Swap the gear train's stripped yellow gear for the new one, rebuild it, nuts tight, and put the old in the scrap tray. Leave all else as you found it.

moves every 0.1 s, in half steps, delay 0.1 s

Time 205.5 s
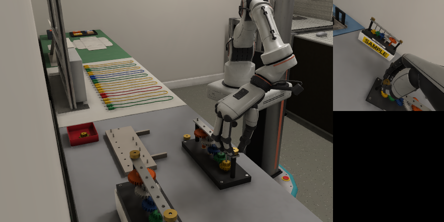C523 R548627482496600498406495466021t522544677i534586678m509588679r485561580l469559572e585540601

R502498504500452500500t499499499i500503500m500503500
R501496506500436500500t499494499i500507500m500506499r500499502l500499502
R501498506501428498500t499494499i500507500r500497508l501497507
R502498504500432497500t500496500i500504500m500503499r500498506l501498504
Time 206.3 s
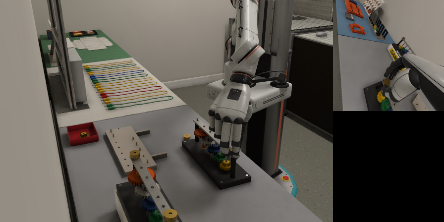C523 R548628482497600498459497409030t521541677i534592678m509592678r486556592l470556584e577529612

R500494503497486497500t500504500i500496500m500495500
R502496501t500499500i500496500m500495500
R500498503498500499500i500496500m500499500
R500498503i500496500m500501499
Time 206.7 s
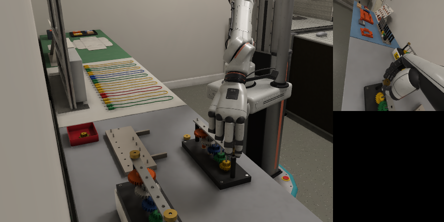C523 R548627482498600496467496406023t521543677i534587678m509587679r486557594l470556585e576529613

Rt500501500i499500500m500498499
R500498503499504502500t501509498i499497499m499494498r500501498l500500498
R500498503499512502500t502518495i498492497m499490496r500500496l501500496
R500496503500520500500t502524492i498488496m499487495r500500496
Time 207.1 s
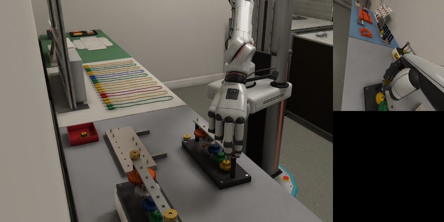C523 R548627482498600496463495407019t522546676i533585678m509587678r486557592l470556583e577529613

R500496503500528500500t501522493r500500496l501501496
R500496503500536500500m500486495r500500496l501501496
R500496503500540500500r500501496
R500496503502542501500i498491497r500501496l500501497
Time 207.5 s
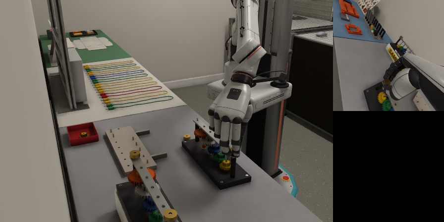C523 R548627481498600496441496419017t520547676i533583677m510587678r486557586l470557578e580530611

R499496504500542503500t504521493m498485494r500501496l500501497
R499496504500532503500
R499496504502516501500t505521493r500501497l500501497
hold
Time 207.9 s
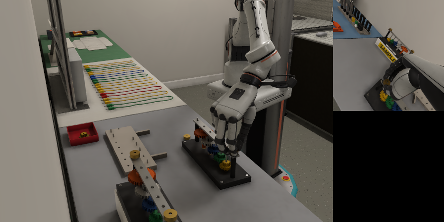C523 R548627481497600496424495435016t519547675i533583677m508586678r486558583l469558575e582532608

Rm500487494r500502498l500501498
hold
R499496504500508500500t506521493r499502499
R499496504500528500500
R500496503500542500500
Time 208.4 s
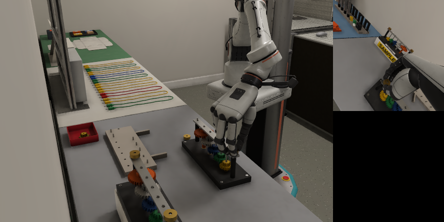C523 R548627481497600497422495437016t519547675i533583677m508585678r486560580l469559573e583533607

R500496503502544501500t506519494i498492497m500489495r500501499
R500496503502536501500t506514496i499495498m500491496
R499496504502518501500
Rt507516496i498493498m500490496
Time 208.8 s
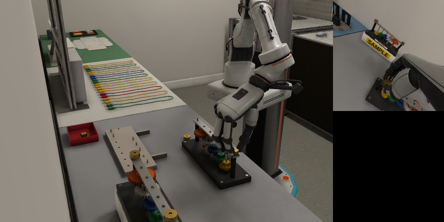C523 R548627481496600498407495464016t519547676i534583677m508585678r486561580l469559572e585540601

Rt507519494i498491497m500489495
Rt507521493i497490496m499488494
R500496503500502500500t504512497i498495498m500493497
R500496503500504500500t500501500i500499500m500499500
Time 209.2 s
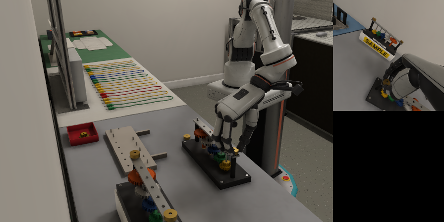C523 R548627481496600498406495465016t519547676i534584677m508585677r486561579l469559572e585540601

Rt500499500i500501500m500501500
R502498504500500500500t501499500i500502500m500502500
R502498504500486500500t501499500i500502500m500502500
R500498503500466500500t501498500i500502500m500503500
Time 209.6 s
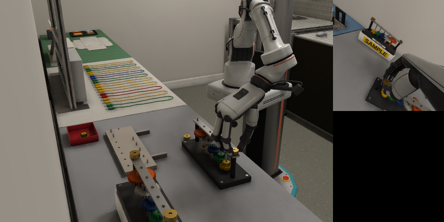C523 R548627482495600498408495462021t519545676i534587678m509588678r486561579l469559572e585539601

R499498504500446500500t501494500i500507500m500507500r500499502l500499502
R501498506498432499500m500506500r500497509l501497508
R501496506500430497500t501497500i499505500r500499507l501498505
R500494503498436499500r500499503l502497505
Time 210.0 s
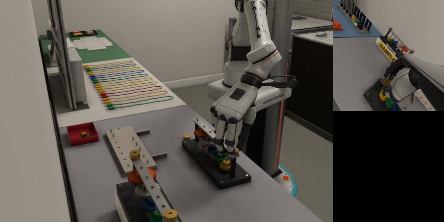C523 R548628482496600498435496424033t520539676i534593678m509594678r486559587l469557578e581531609

R500496503497446497500t501501501i500500501m500498500r500499507l501499506
R499496504497458497500t501504501i500497501m500495500
R497494503497468497500i500495500m500495500
R499494502497480497500t500506500i500493500m500495500
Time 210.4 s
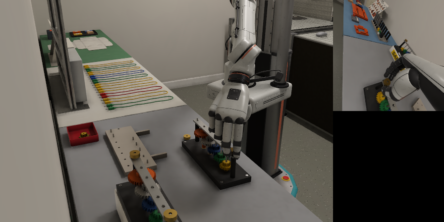C523 R548627482497600497464496407027t521542677i534591678m509590678r486557593l470555584e577529613

R499496502497490497500t500506500i500494500m500495500
R500498503498498499500t500501500i500494500m500495500
R500498503498502499500i500493499m500500499
Rt499506498i499497499m500497498
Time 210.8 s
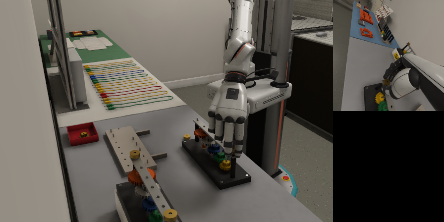C523 R548627482498600496467495406021t522544677i534584679m509587679r486558594l470555584e576529613

R500498503t501516496i499495498m500493497r500500497l500500498
R500496503500506500500t501525493i498491497m500489496r500500496l501500496
R500496503500514500500t501527491i498488496m500487495r500500496l501501496
R500496503500524500500r500500496l501501496
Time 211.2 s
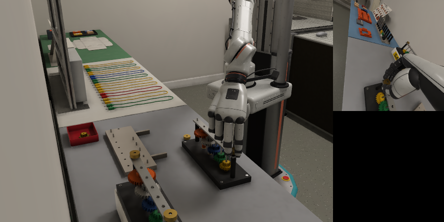C523 R548627482499600496462496408017t522547677i534583678m509587678r486557590l470556581e577529613

R500496503500532500500m499486495r500500496l501501496
R500496503500538503500t503525492r500501496
R499496502500540503500t505520494i498491497m499488495r500501496l500501497
R499496502500542503500m499487495r499501496l500501497
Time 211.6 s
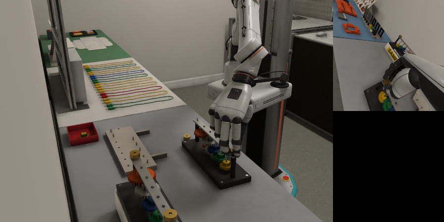C523 R548627482498600496441496419016t518548676i535583678m509588679r486558585l470557577e579530612

R499496502502540501500t507519494i497492497m499488495r499501496l500501497
R497496503502526501500t507522493i497491497m499487494l500501497
Rt508525492i497490496m500486494r500502498
Rt508526491m500485493l500501499
